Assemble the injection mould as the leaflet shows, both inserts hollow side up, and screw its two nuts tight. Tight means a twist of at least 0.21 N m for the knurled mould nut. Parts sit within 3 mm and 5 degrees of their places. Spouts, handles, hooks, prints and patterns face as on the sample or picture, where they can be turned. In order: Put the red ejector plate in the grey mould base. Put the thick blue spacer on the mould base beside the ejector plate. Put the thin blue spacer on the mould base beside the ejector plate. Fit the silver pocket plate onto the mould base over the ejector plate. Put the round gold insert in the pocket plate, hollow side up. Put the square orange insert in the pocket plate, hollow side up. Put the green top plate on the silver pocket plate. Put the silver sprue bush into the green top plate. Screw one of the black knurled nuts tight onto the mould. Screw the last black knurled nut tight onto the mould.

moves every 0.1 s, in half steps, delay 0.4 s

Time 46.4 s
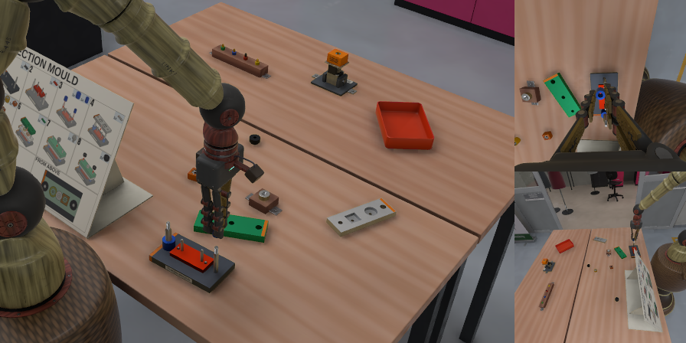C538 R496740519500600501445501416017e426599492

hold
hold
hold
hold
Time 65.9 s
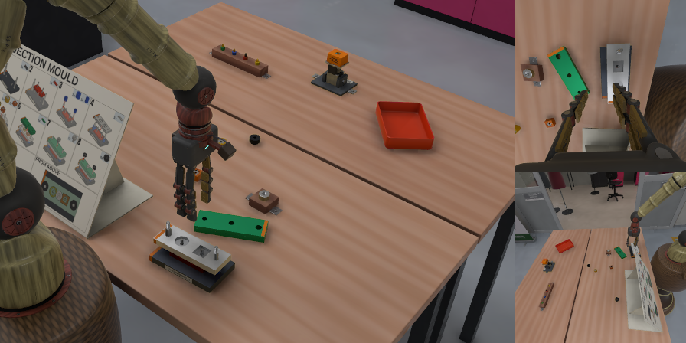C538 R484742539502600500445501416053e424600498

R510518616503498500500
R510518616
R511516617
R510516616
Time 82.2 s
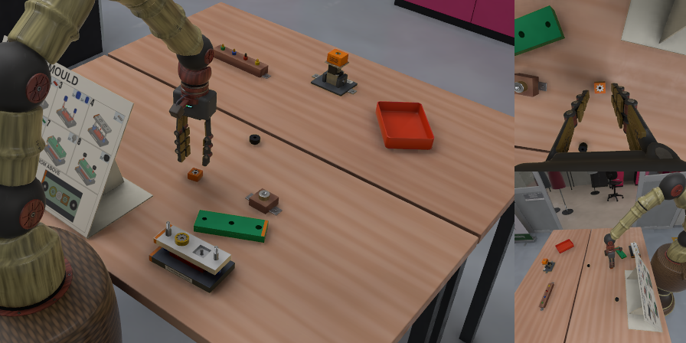C538 R478758602500600500409501541047e437617536

R499508496
hold
hold
R499496498502500499460
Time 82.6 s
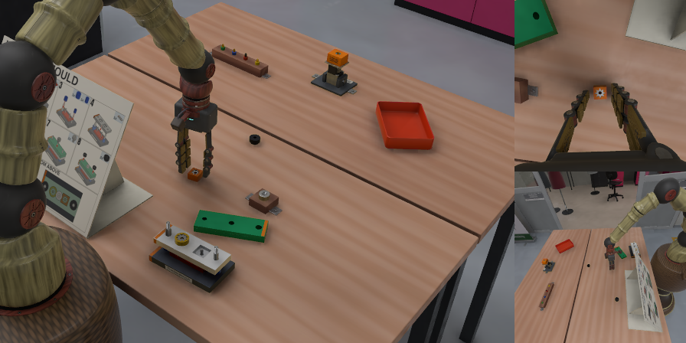C538 R478767602500600500409500541047e440621540

R499496498502500499460
R499498496500500500460
R500498497
R500496497500500500460
R499496498500500500465
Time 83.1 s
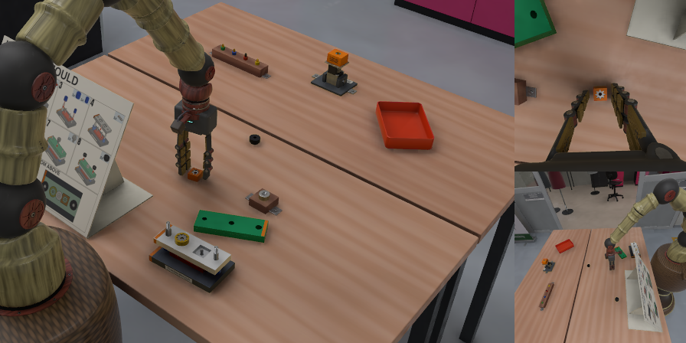C538 R478768602500600500409500541047e440622540

hold
hold
R500496497
hold
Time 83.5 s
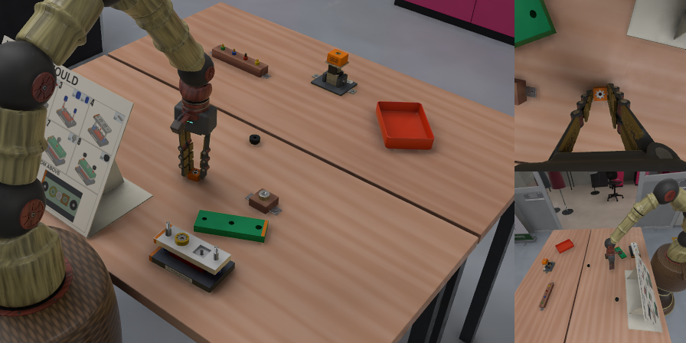C538 R478768602500600500409500541030e440622541

hold
hold
hold
hold
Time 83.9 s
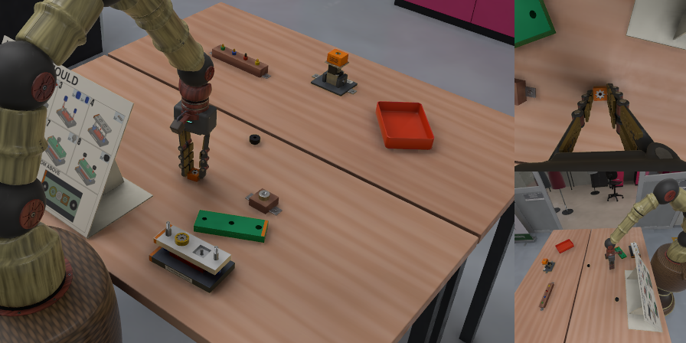C538 R478768602500600500409500541028e440622541

R499494496
hold
hold
hold
R499492498
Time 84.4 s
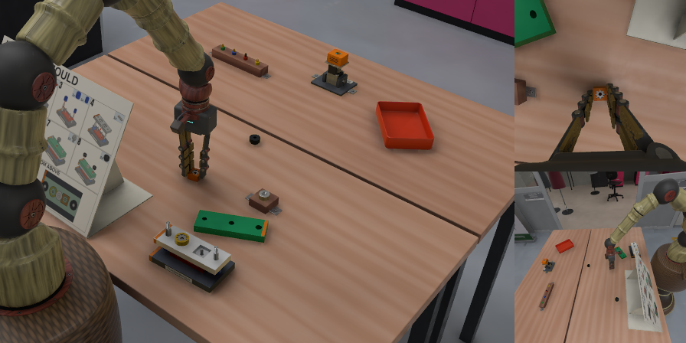C538 R478768602500600500409500541027e440622541

R499484498
R501470494500502500500
R502456486500506500500
R504444469502518499500
R506438448502530499500
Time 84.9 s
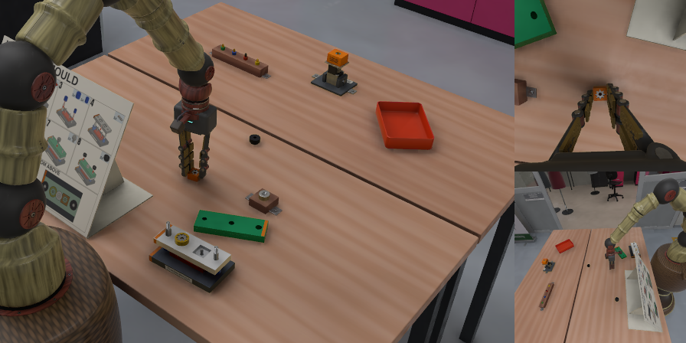C538 R478767602500600500409500541027e440622540

R508442421500546500500
R510448402498558501500
R512458390498566501500
R514464386498570501500
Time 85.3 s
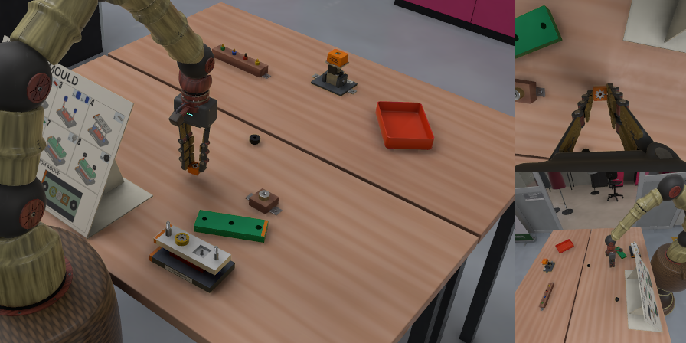C538 R479760599500600500411500546027e438617535

R514466383498572501500
R514466383497572500500
R513466382497570500500
R513468382497570500500
